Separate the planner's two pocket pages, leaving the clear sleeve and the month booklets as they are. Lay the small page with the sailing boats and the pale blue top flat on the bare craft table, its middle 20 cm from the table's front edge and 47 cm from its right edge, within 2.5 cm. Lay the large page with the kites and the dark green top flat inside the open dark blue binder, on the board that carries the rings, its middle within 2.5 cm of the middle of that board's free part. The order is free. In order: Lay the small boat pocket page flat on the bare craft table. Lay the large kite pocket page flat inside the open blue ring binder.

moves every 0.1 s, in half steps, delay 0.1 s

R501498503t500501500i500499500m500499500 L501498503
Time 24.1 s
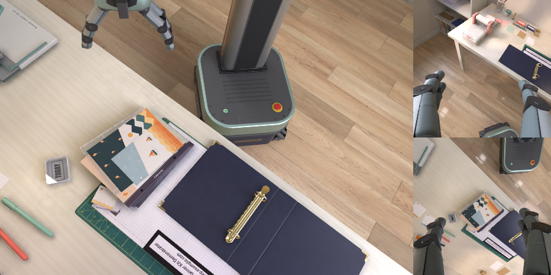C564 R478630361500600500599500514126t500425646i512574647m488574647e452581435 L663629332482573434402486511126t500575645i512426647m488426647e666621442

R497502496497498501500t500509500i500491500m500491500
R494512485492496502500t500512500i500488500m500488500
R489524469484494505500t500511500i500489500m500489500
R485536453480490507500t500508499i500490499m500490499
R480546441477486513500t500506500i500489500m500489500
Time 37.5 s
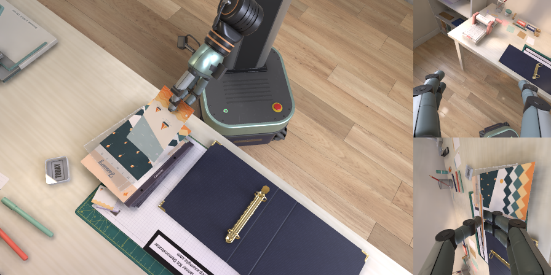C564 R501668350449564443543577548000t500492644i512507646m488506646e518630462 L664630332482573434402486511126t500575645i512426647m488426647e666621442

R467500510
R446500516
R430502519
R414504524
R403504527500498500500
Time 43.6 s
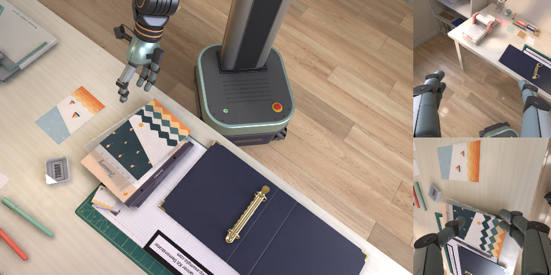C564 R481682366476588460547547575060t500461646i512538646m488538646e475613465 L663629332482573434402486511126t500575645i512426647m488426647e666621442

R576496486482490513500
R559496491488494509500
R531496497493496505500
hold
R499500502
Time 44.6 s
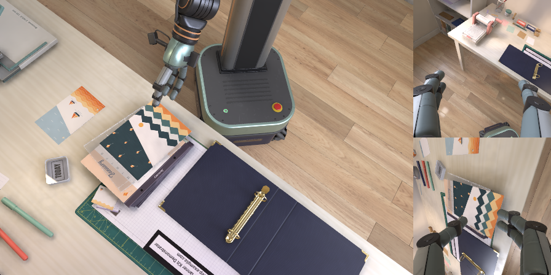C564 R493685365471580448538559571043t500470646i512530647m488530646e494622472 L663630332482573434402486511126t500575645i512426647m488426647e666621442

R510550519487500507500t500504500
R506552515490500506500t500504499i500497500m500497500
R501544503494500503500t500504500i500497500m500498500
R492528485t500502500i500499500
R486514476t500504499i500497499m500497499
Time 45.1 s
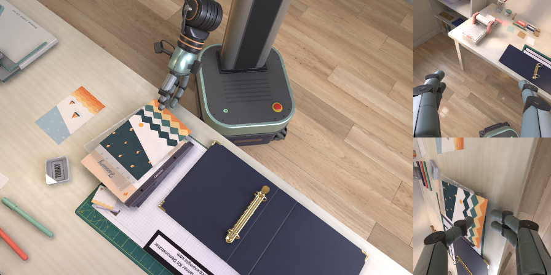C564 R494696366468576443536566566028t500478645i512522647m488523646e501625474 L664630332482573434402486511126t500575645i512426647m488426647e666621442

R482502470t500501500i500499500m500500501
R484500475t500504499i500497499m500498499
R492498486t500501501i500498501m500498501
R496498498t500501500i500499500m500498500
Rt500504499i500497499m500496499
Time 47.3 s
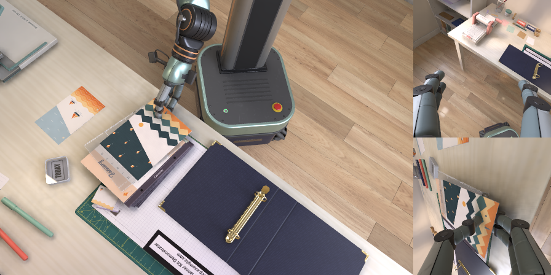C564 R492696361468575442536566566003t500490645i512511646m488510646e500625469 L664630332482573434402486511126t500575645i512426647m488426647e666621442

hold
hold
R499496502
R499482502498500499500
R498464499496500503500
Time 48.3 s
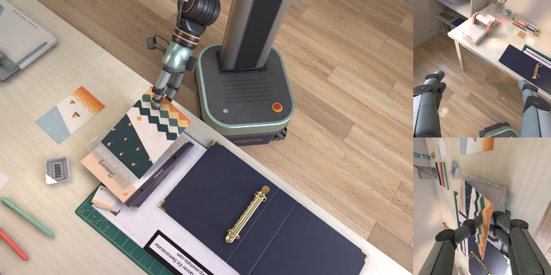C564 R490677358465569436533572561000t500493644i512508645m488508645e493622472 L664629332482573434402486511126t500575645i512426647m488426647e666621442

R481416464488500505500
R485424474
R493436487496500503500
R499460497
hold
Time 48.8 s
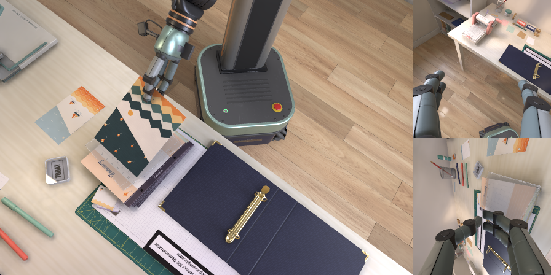C564 R487660352464564433531577556000t500493644i512508645m488507645e484619467 L663629332482573434402486511126t500575645i512426647m488426647e666621442

hold
R499498502
hold
R502498501
R513500493
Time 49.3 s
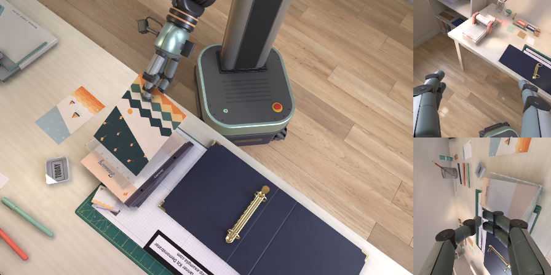C564 R487660352463564433531577556000t500493644i512508645m488507645e484619467 L663630332482573434402486511126t500575645i512426647m488426647e666621442

R526500482500498500500
R539500471500496500500
R551502461500496500500
R563502450500496500500
R573502444500494500500
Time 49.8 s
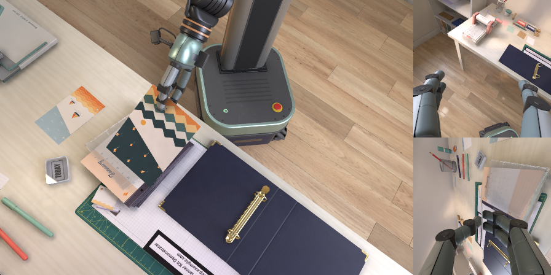C564 R499661342465564432529577557000t500493644i512508645m488507645e501627461 L663630332482573434402486511126t500575645i512426647m488426647e666621442

R580504441500494500500
R582504437500494500500
R582504437498494499500
R581506439498494499500
R575524450501494498500
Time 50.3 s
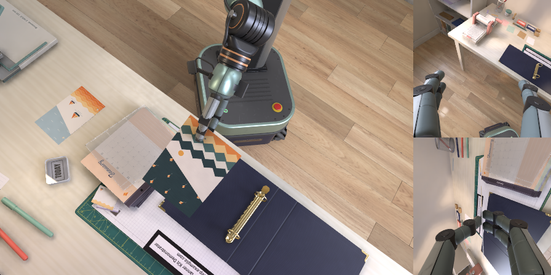C564 R521663326469564430526577559000t500493644i512508645m488507645e526630447 L664630332482573434402486511126t500575645i512426647m488426647e666621442

R566542463503496499500
R542566493505498498500
R523580517507498495500
R511586533510498494500
R509580534512500495500
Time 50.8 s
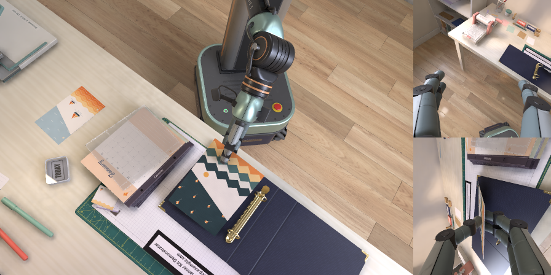C564 R530680326472569433527573563000t500493644i512508645m488507645e533629443 L664630332482573434402486511126t500575645i512426647m488426647e666621442

R510574528512500495500
R507564520510500494500
R505548512507500495500
R502536508506500497500
R500518504
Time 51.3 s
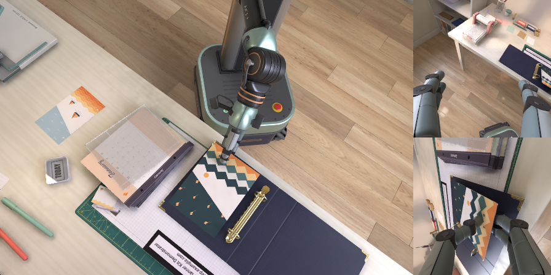C564 R532695331474575439529566569000t500493644i512510646m488509646e533629442 L664630332482573434402486511126t500575645i512426647m488426647e666621442

R498504504i500493497m500494498
hold
hold
R498496499t500503499i500495498m500495498
R497494496t500501499i500498499m500498499
R497494496503500499500t500499500i500501500m500501500
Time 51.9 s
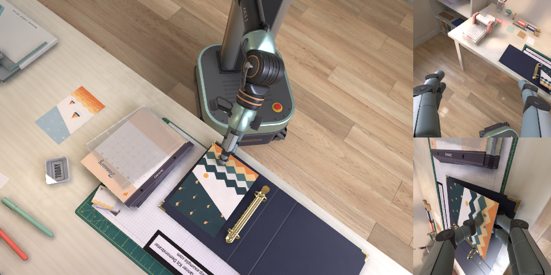C564 R531696331474575439529566569000t500493644i512510646m488509647e533629441 L664630332482573434402486511126t500575645i512426647m488426647e666621442

R497494496505500498500t500498500i500502500m500502500
R496494498509500496500t500497500i500503500m500503500
R496494498515500492500t500495501i500504500m500504500
R496494498519500490500t500484501i500513500m500512500
R499494497522500489500t500478501i500519500m500519500
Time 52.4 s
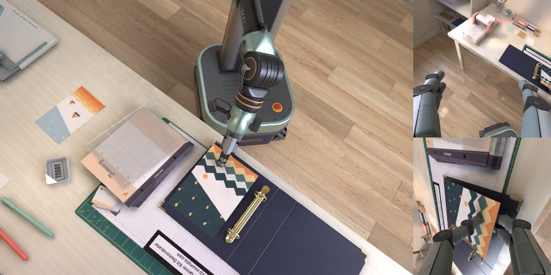C564 R531695330478582447532557576013t500486645i512516647m488515647e531628437 L664630332482573434402486511126t500575645i512426647m488426647e666621442

R498498499524500490500t500473501i500525500m500525500
R498496499521500491500t500473501i500527500m500527500
R496498498521500491500t500472500i500528500m500528500
R497502501520500493500t500475500i500534499m500531499
R497506501520500493500t500472499i500542495m500543495
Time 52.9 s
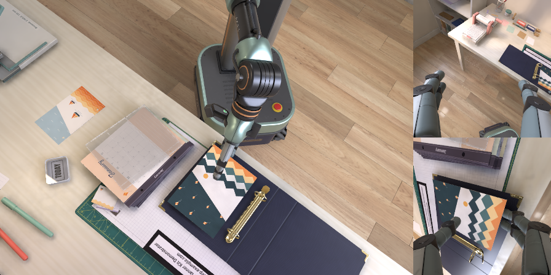C564 R531693328485592465536538585096t500441646i512553648m488554648e528626428 L664629332482573434402486511126t500575645i512426647m488426647e666621442

R498512504520500493500t500481499i500540492m500540492
R497510501515500492500t500489499i500530491m500521495
R496502498513500493500t500496500i500503500m500502500
R496498498513500493500t500499500i500492504m500491504
R497498496512500495500i500488505m500490504
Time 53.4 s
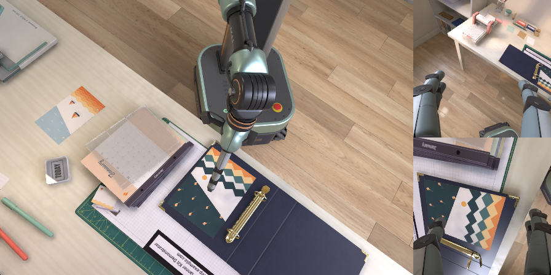C564 R530695328491597478538524589126t500424646i512583643m488581644e526622419 L664630332482573434402486511126t500575645i512426647m488426647e666621442

R498498499512500495500i500492503
R499498497509500496500i500496502
R499498502i500498501
R501498507
R502496513
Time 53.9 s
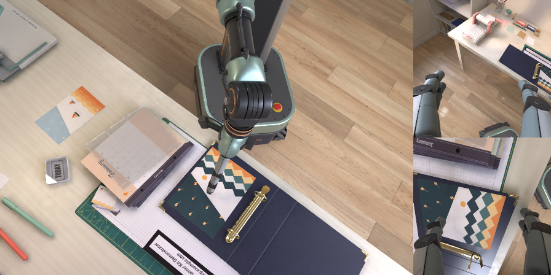C564 R530696328493598484538517591126t500425645i512574647m488575646e526620415 L664630332482573434402486511126t500575645i512426647m488426647e666621442

R504492514
R504476514
R504454514
R498432517
R489420521497500501500
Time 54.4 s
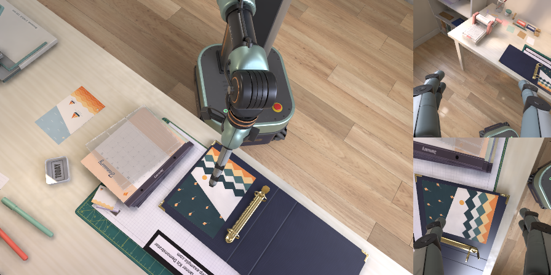C564 R531687332493598484538518591126t500425645i512574647m488575646e525623420 L664630332482573434402486511126t500575645i512426647m488426647e666621442

R477426526485500506500
R467442528473502513500
R457446533466502516500
R450444537464500517500
R450446537465500515500
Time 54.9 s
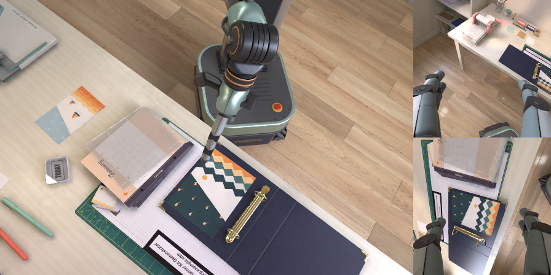C564 R522671338484591462536541584126t500425645i512574647m488575646e520629438 L664629332482573434402486511126t500575645i512426647m488426647e666621442

R451450535467500514500
R460456528473500513500
R468466521478500511500
R483482511
hold
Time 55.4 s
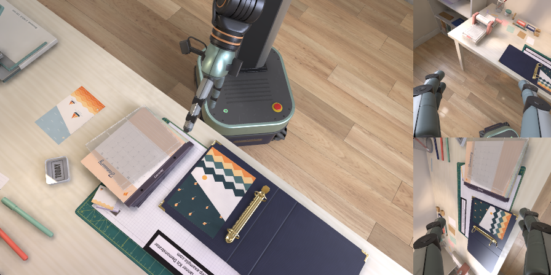C564 R512661344476579444531561573126t500425645i512574647m488575646e512629454 L664629332482573434402486511126t500575645i512426647m488426647e666621442

hold
hold
hold
hold
hold
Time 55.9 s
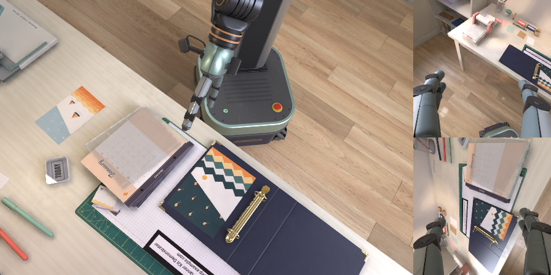C564 R512661344476579444531561573126t500425645i512574647m488575646e512629454 L664630332482573434402486511126t500575645i512426647m488426647e666621442

hold
R499498502
hold
hold
hold
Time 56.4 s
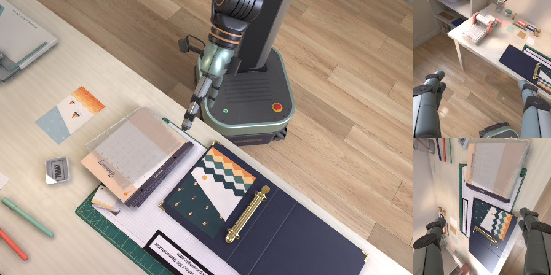C564 R512661344476579444531561573126t500425645i512574647m488575646e512629454 L664630332482573434402486511126t500575645i512426647m488426647e666621442

done
